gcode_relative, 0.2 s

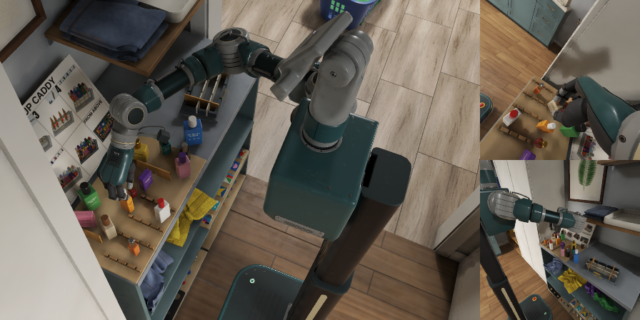R 479 68 178, -6 2 -100, 2 100 2, 16, tips 15 31 125, 24 63 125, 7 62 126, -10 41 66, -21 39 60. Base. Camera 42 571 1321, 15 -52 -84, -93 -36 6

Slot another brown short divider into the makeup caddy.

G91 G1 X23.3 Y37.8 Z-10.7 A-0.4 B2.8 C-0.3 S16.1
